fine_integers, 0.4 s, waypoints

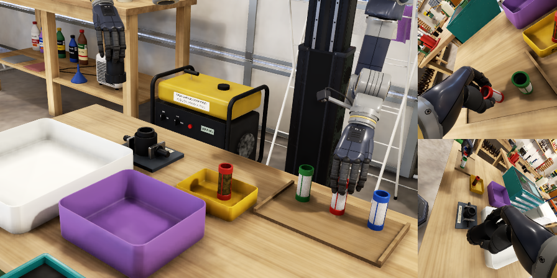R 456 -420 1051, 0 0 -100, 55 83 1, 41, tips 15 20 124, 22 76 126, 4 76 126, -12 68 122, -28 69 109. L 497 263 881, 1 0 -100, -100 -8 -1, 27, tips 15 -26 124, 21 -67 126, 3 -68 125, -13 -61 121, -28 -63 109. Base. Camera 1532 510 1429, -79 -45 -41, -51 86 5
45645,-42016,105141,9075,30060,79,4102,1488,1988,12437,2193,7559,12566,392,7622,12572,-1244,6794,12194,-2772,6942,10949,49745,26288,88123,-23043,21339,-126,2654,1503,-2582,12405,2121,-6678,12588,347,-6794,12542,-1257,-6066,12143,-2758,-6265,10914,0,0,0

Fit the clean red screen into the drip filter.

45606,-42001,105188,9074,30059,80,2621,1861,5596,11228,1963,5177,11963,447,6219,12153,-1245,6788,12196,-2768,6938,10951,49755,26312,90253,-23052,21338,-106,1182,1682,-4400,11890,2031,-5402,12178,414,-6120,12339,-1256,-5972,12142,-2755,-6177,10914,-30,41,1
